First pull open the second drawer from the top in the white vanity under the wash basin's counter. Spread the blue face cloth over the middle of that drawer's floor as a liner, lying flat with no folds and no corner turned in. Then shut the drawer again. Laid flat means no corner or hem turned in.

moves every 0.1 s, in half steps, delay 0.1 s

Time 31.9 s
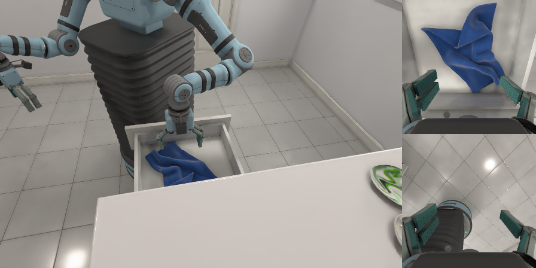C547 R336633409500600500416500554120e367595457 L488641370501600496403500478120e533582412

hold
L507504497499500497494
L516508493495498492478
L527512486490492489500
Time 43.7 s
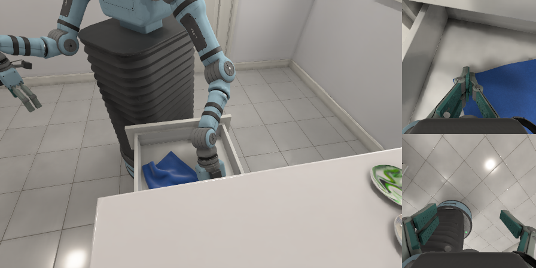C547 R336633409500600500416500554120e367595457 L522665328525583450410500456000e520593411

L550504467483492490500
L550504467483492490500
L547504468483492490500
L540504475486494492500
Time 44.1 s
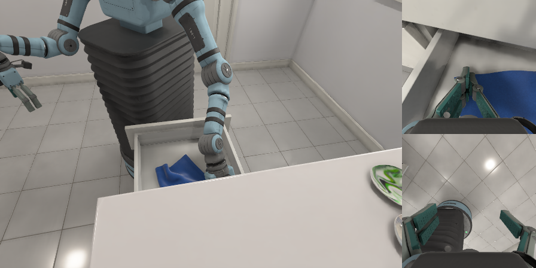C547 R336633409500600500416500554120e367595457 L532665321532575442413500451000e517593408

L528502484491496492500
L515496495494496494500
L502488504
L495472513
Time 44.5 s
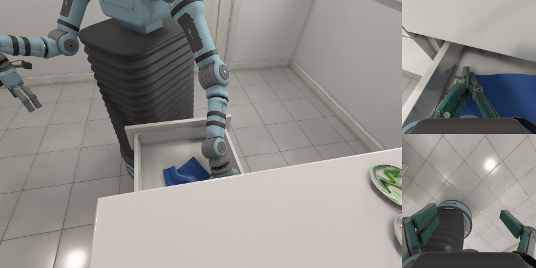C547 R336633409500600500416500554120e367595457 L537664318537570439414500448000e515593405

L487458525500500500514
L476446537500500500507
L467444548500500500512
L457446556506500501500
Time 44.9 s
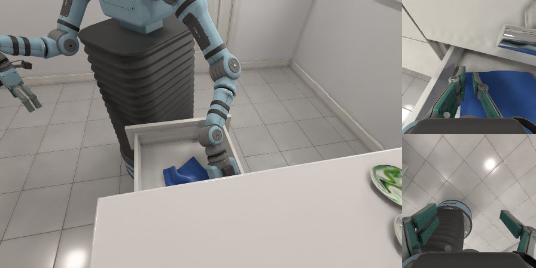C547 R336633409500600500416500554120e367595457 L533654325537570439414500448011e524591412

L455454559512502503520
L454460561519504504500
L454468561525508508513
L456472562532510510500
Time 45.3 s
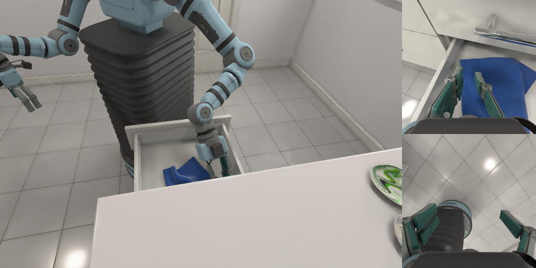C547 R336633409500600500416500554120e367595457 L523645338534575444413503450027e534583417

L458476563536510510518
L458476563539510509500
L457476565541510510518
L457474565542510508500
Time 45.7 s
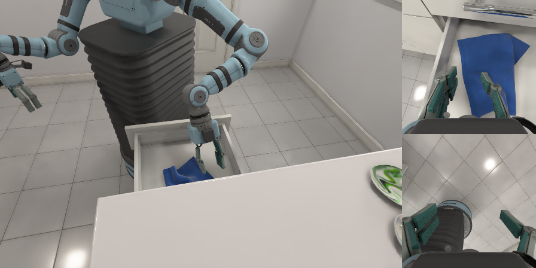C547 R336633409500600500416500554120e367595457 L514639351525589462409508459053e541570412

L458474563542512508519
L457472565541512510500
L459474564539512509515
L462476559535510507500
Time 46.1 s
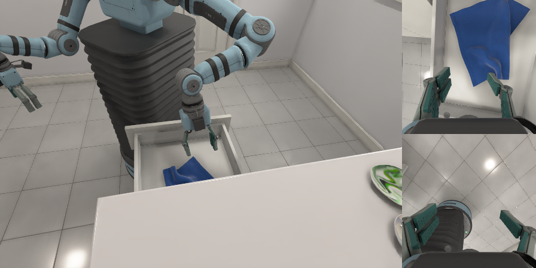C547 R336633409500600500416500554120e367595457 L505633364517597485406512469080e542560406

L469480549530510508505
L476486537524508507500
L486490524516504505500
L492494514508502502500
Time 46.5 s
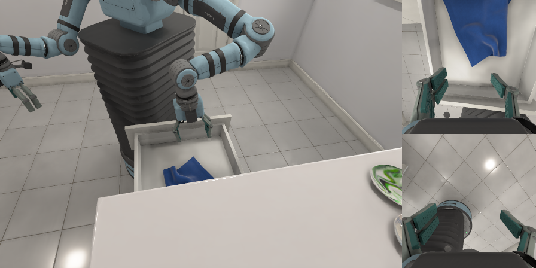C547 R336633409500600500416500554120e367595457 L499630373512599502403513477090e541560404

hold
hold
hold
L499510497499500502492
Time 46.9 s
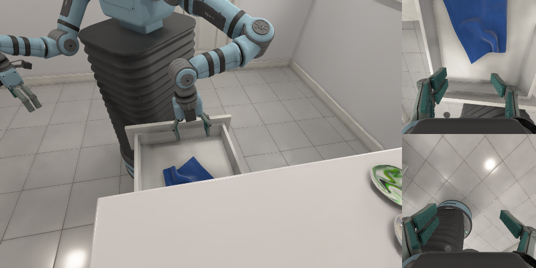C547 R336633409500600500416500554120e367595457 L498629375512599504403512478090e541560404

L500524493496500502471
L500542488492500505500
L500556484490500506460
L499572478487500506470
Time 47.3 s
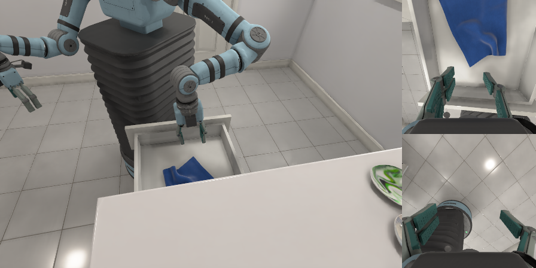C547 R336633409500600500416500554120e367595457 L498636373509600501403509478057e540566407

L501582475484502507460
L500582477484502507500
L500576481485500505484
L499566486488500504500
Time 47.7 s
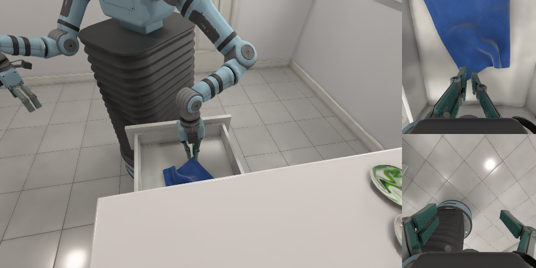C547 R336633409500600500416500554120e367595457 L498653368504600492403502478007e535581415

L499556490490500501500
L500546496493500500500
L500534500
L500522500
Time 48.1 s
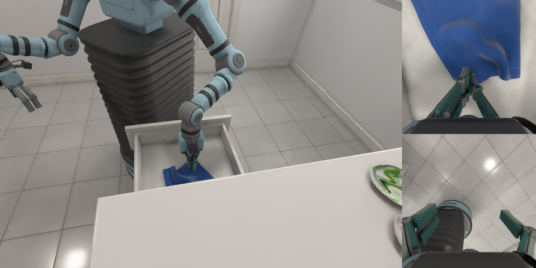C547 R336633409500600500416500554120e367595457 L498665366502599488403500478000e529590421

L500514500
hold
hold
hold
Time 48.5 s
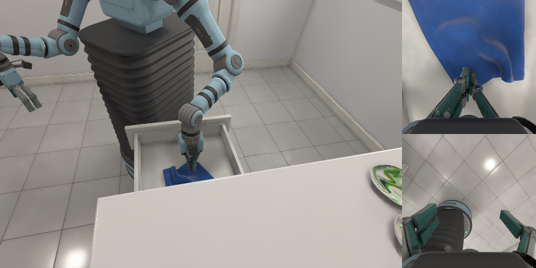C547 R336633409500600500416500554120e367595457 L498666366503599487402500478000e528592422

L515506509
L534506520
L558506532
L572508539
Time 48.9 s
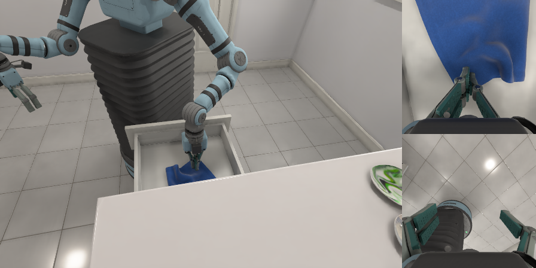C547 R336633409500600500416500554120e367595457 L502666369502599486402499478000e531589423

L579506543
L578506544
L565506536
L549506527
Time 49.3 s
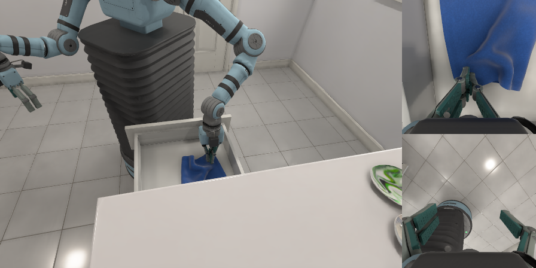C547 R336633409500600500416500554120e367595457 L517666377502599486403499478000e543575424

L529500515502500497500
L511490504503500495500
L499476497504500493500
L493462496503498490515
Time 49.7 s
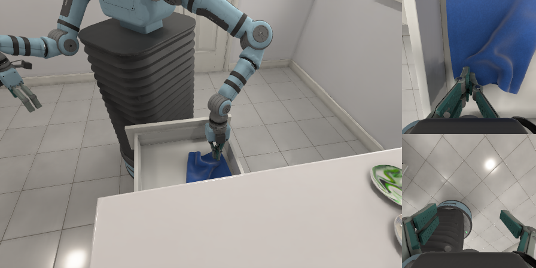C547 R336633409500600500416500554120e367595457 L522665379504599487403501478000e546568422

L482448491503498490500
L470440487505498491538
L459438483507498492500
L450436479506500494540
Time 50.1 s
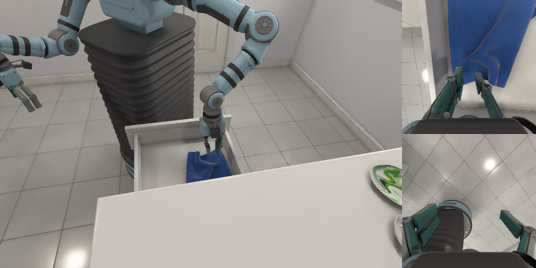C547 R336633409500600500416500554120e367595457 L517654377511599490403508477035e547559414

L444438476507500497500
L442438477504500500537
L447446480503500502500
L455456482502500504509
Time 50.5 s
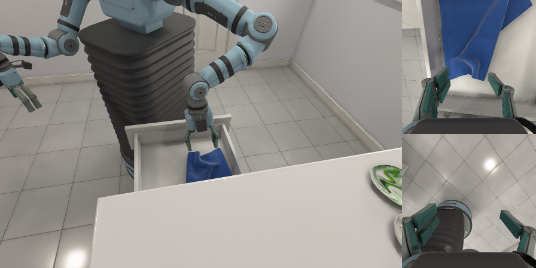C547 R336633409500600500416500554120e367595457 L506641372513599493403511477083e544558407

L467468485501502505500
L477478491
hold
L496498500499500502500
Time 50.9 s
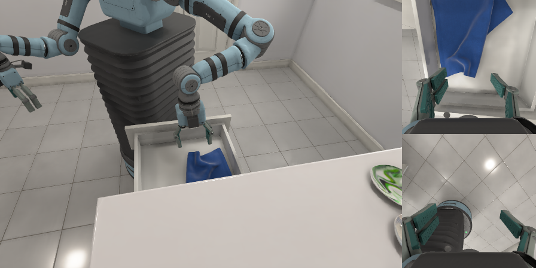C547 R336633409500600500416500554120e367595457 L500634370510599494403509477090e542561406

hold
hold
L493536508504512500475
L488574516509526501460
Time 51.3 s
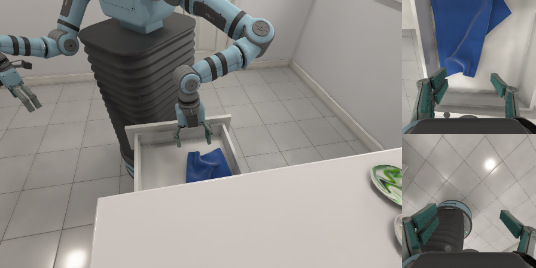C547 R336633409500600500416500554120e367595457 L499635370510599494403508478090e542561406

L483596520511532502460
L485588521511532502465
L488554516507520500500
L495518509501508498500
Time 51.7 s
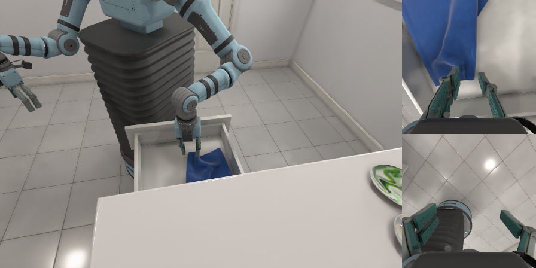C547 R336633409500600500416500554120e367595457 L496653374508600501400508500040e533585417

hold
hold
L498516499
L498534499499500502503
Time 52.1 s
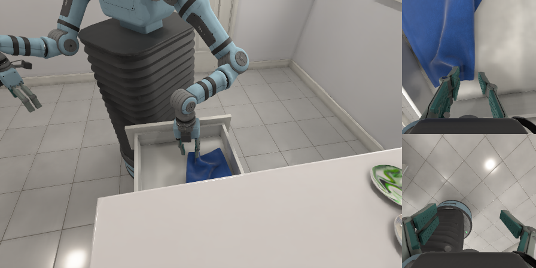C547 R336633409500600500416500554120e367595457 L496654374508600500400508502040e531588418

L498540499497500501503
L500538500497500501496
L498538499
L499536502
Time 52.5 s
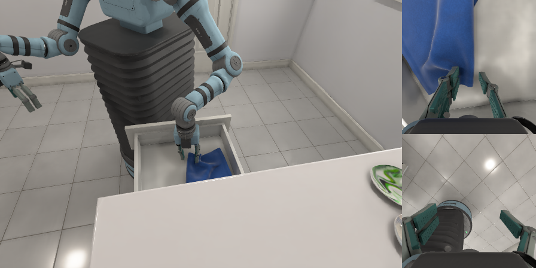C547 R336633409500600500416500554120e367595457 L496662374507600500400507502039e527593421

L499522502
L500508500
hold
L500504500
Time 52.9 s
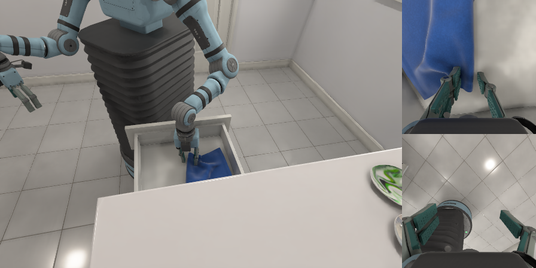C547 R336633409500600500416500554120e367595457 L496666374508600499400508502036e524595423

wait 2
L500504500499500497489
L498504499500500493478
L497504501501500491500
L497504501501500491500
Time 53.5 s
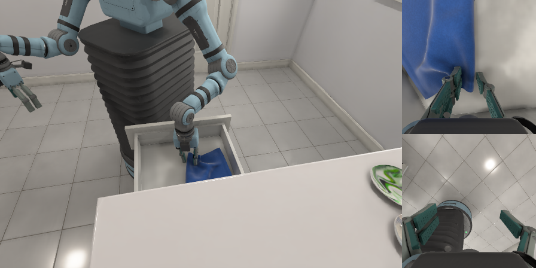C547 R336633409500600500416500554120e367595457 L496666374511599499401511502026e522596423

L497504501500500493500
hold
hold
L500502500499500502493
